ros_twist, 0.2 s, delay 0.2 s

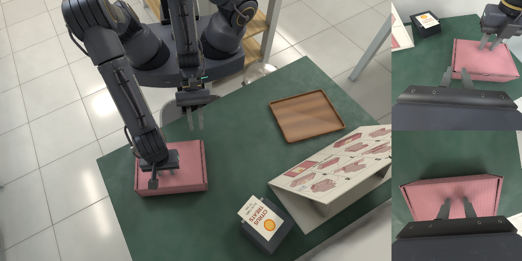R 533 -111 91, 0 0 -100, -4 -100 0, 31. L 403 8 135, 78 -3 -63, -4 -100 0, 22. Base. Camera 835 21 886, -48 -2 -87, 11 99 -8

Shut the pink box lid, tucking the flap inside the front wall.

right_twist: {linear: {x: -0.002, y: 0.001, z: -0.002}, angular: {x: 0.00, y: 0.00, z: 0.00}}
right_gripper: {position: 0.031}
left_twist: {linear: {x: 0.002, y: 0.022, z: 0.003}, angular: {x: 0.00, y: 0.00, z: 0.00}}
left_gripper: {position: 0.022}
cmd_vel: {linear: {x: 0.000, y: 0.000}, angular: {z: 0.00}}
